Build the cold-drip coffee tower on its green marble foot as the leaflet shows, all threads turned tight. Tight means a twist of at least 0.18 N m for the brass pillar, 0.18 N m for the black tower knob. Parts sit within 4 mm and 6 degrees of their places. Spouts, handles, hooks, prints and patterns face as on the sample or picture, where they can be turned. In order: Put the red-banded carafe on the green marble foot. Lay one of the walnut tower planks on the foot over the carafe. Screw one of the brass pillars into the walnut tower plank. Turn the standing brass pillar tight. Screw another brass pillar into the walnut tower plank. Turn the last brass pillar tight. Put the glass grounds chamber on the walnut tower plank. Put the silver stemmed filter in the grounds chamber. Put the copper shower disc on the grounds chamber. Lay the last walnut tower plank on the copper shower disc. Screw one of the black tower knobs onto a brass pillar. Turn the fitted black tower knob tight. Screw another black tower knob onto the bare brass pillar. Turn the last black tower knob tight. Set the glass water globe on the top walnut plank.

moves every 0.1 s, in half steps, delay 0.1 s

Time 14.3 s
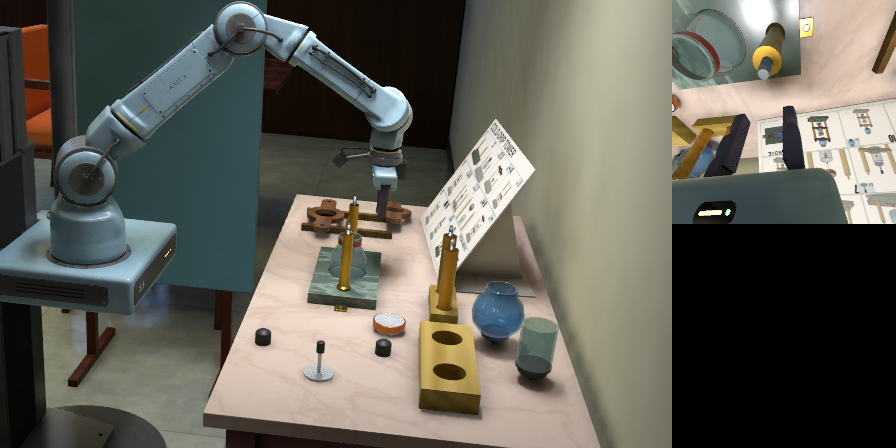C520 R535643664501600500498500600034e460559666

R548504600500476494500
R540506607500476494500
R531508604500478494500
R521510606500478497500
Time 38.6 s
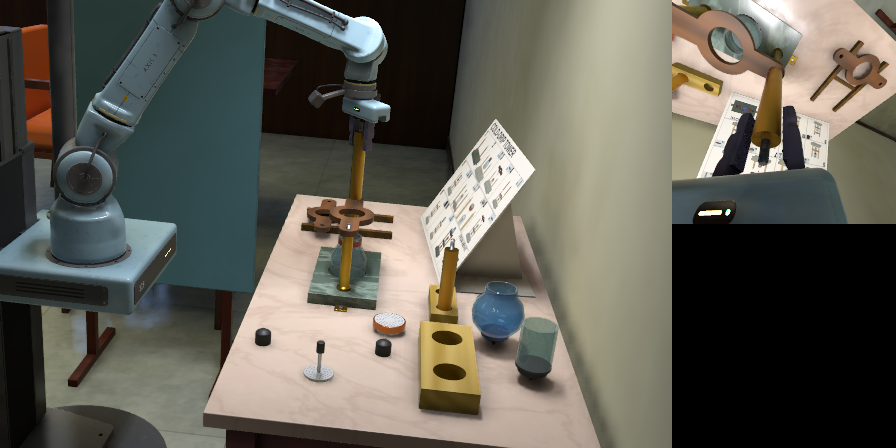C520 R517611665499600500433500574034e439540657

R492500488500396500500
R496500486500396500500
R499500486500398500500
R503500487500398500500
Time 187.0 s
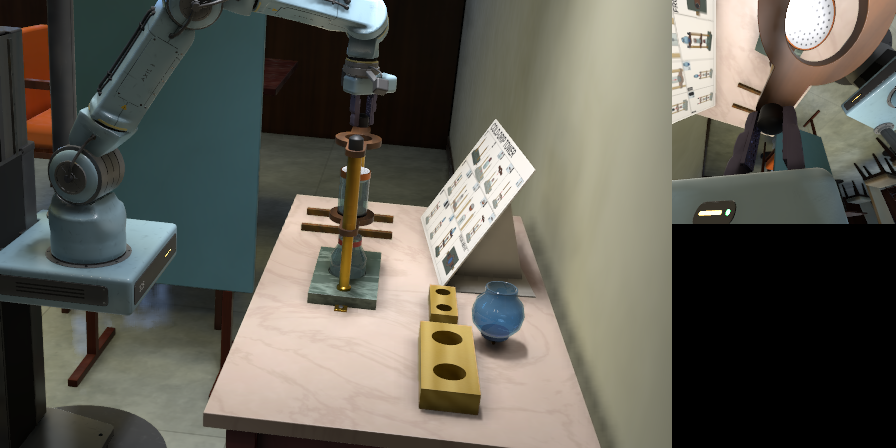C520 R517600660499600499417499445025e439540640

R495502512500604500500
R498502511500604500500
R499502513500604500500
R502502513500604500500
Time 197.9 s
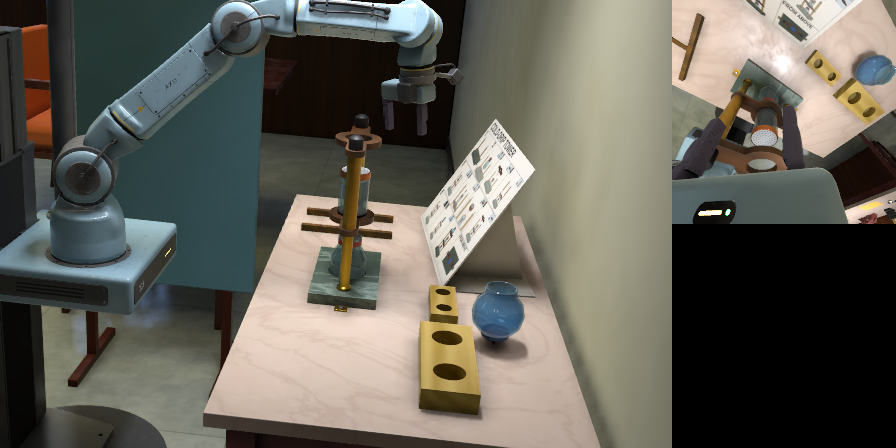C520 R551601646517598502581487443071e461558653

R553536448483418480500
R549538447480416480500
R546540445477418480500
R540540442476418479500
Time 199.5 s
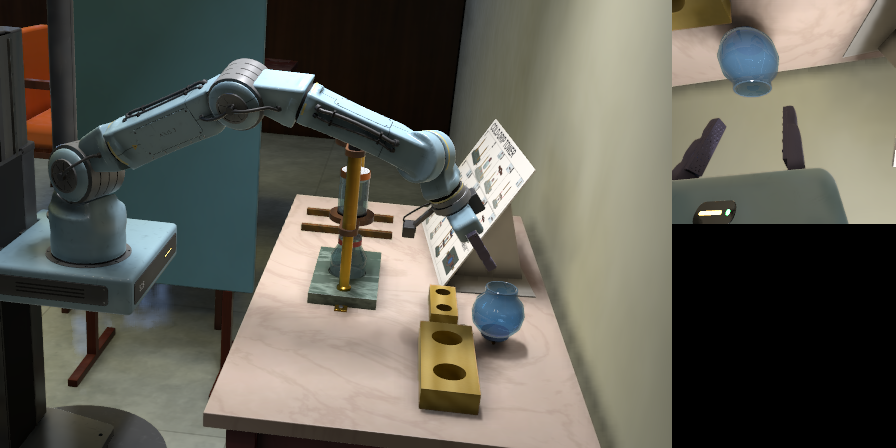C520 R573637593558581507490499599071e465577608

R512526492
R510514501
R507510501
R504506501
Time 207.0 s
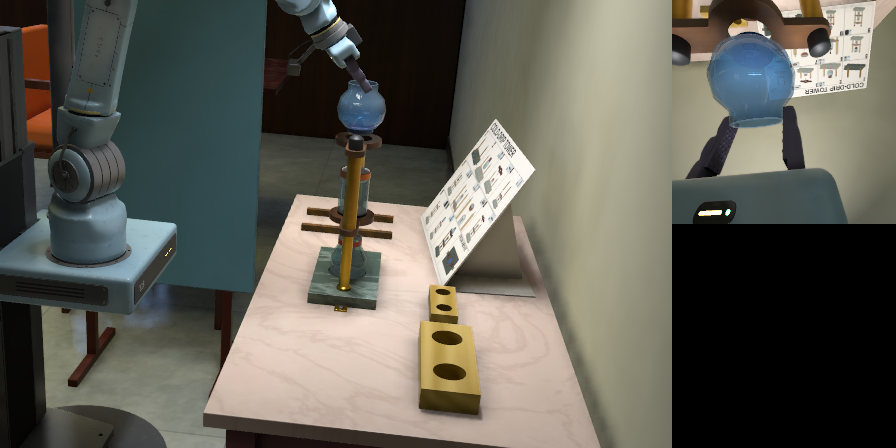C520 R518578648559580509483501599054e406528643

R500522500
R500518500
R500512500
hold
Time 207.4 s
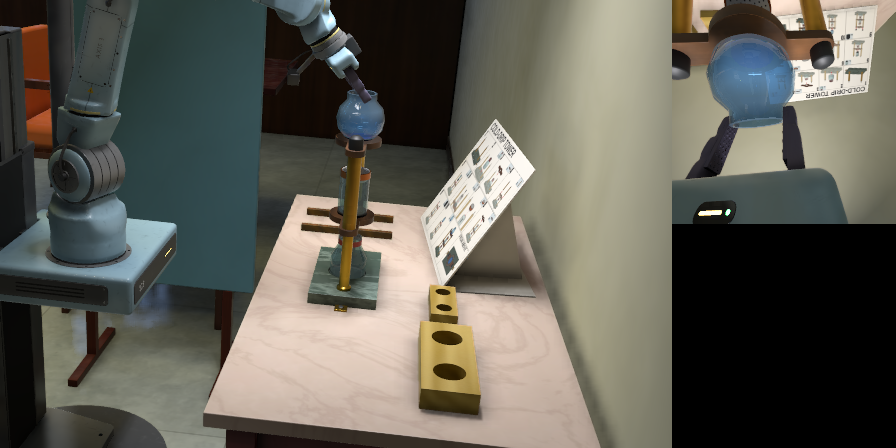C520 R518582648559580509483501599054e407528643

hold
hold
R500502500500500500511
hold
hold
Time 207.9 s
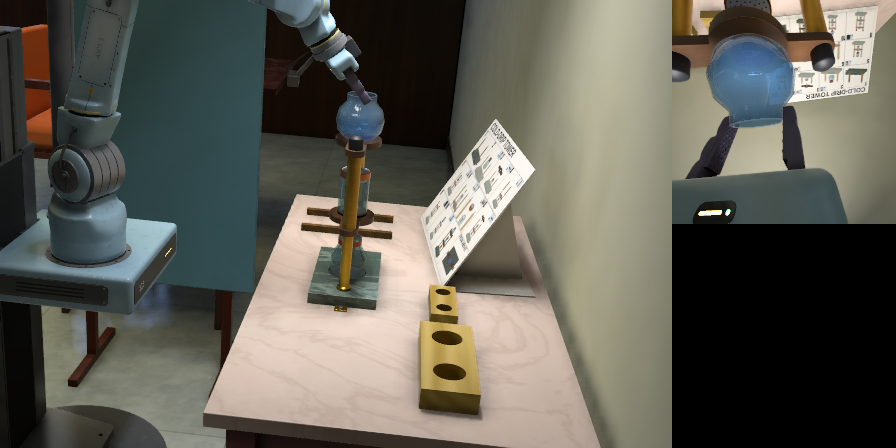C520 R517583648559580509483501599056e407528643

hold
R500498503
R499496504
R499490504
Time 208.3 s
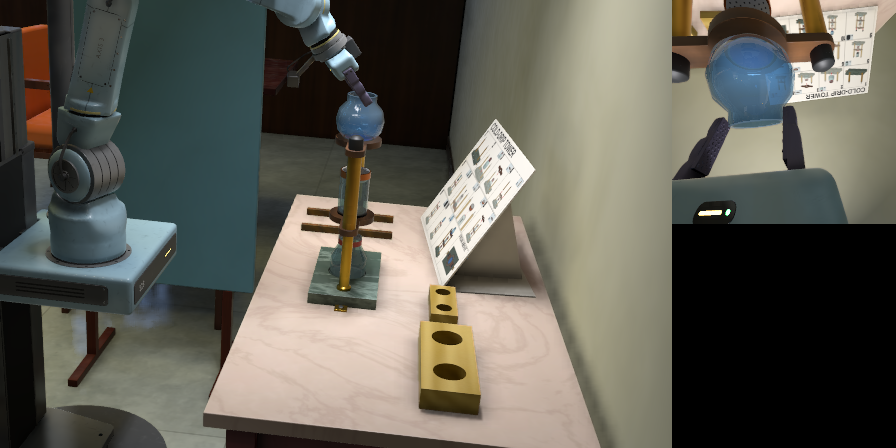C520 R517583648559580509483501599065e407528643

R500482503
R499468502
R494456500
R484450500
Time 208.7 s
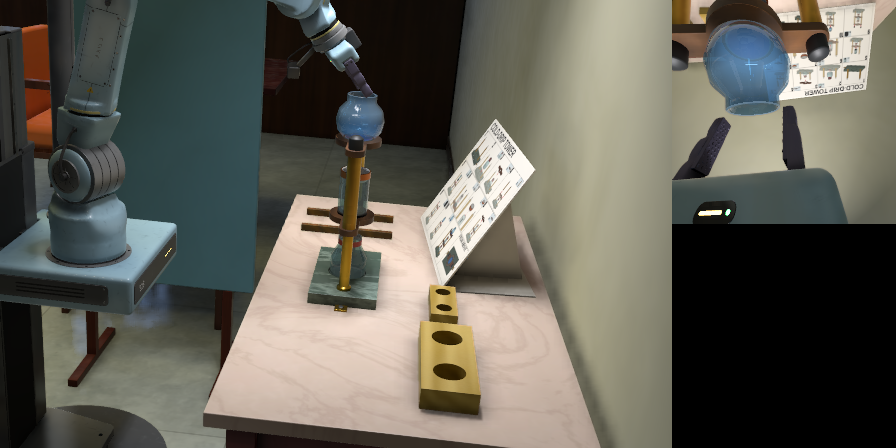C520 R517577649559580509483501599065e406528644

R466456499
R442466500
R419480501
R412488500
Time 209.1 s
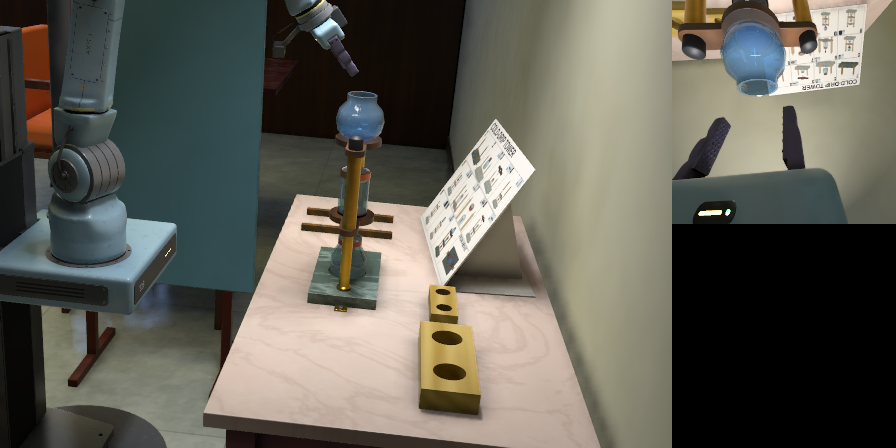C520 R508569648559580509483501599065e398527647

R416492501
R436494500
R456498499
R477500499
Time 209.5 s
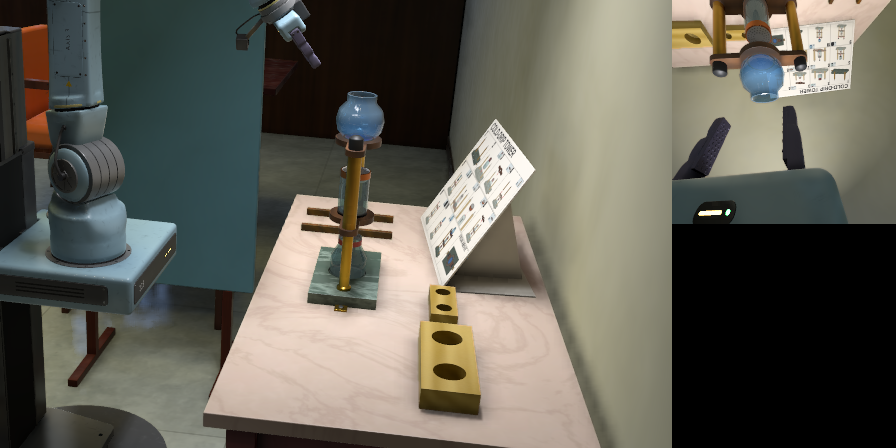C520 R492567649560580509483501599065e382526655

R492500501
hold
hold
hold
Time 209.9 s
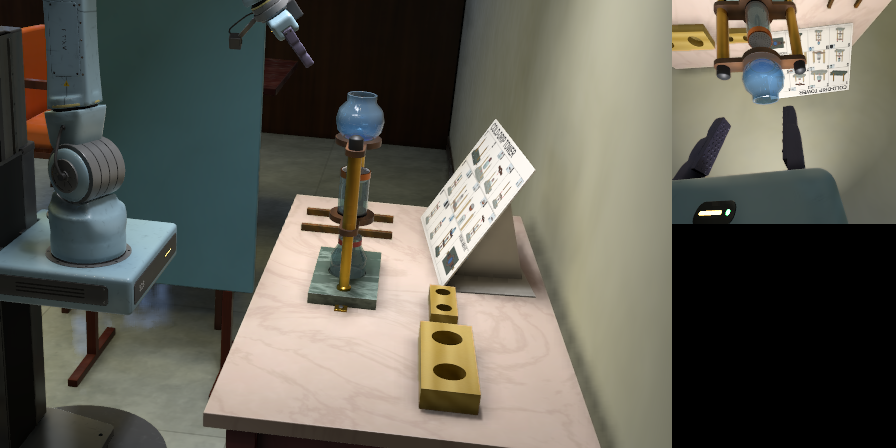C520 R490567649559580509483501599065e379527657

hold
hold
hold
hold
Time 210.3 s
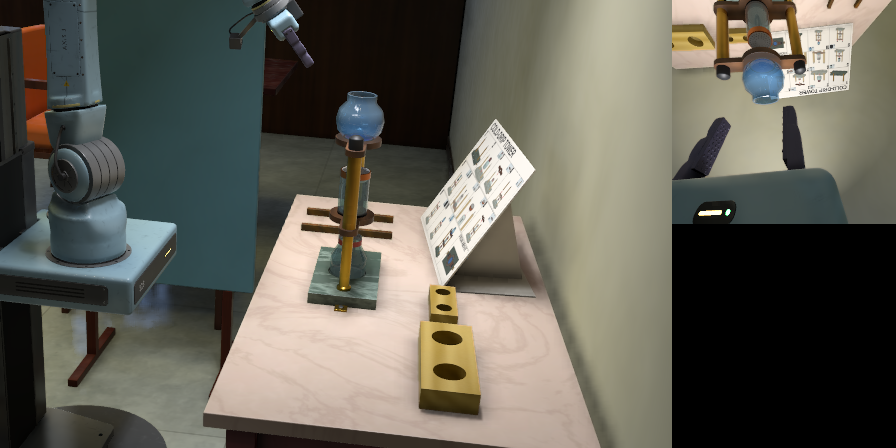C520 R490567649559580509483501599065e379527657

hold
hold
hold
hold
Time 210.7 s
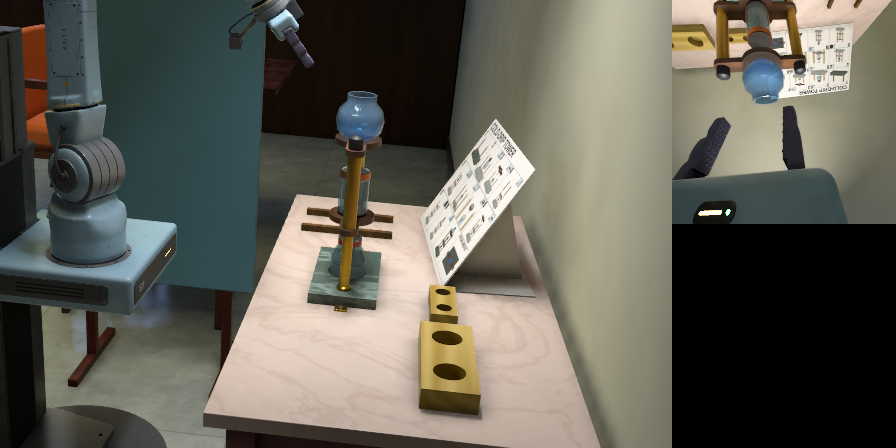C520 R490567649559580509483501599065e379527657

done
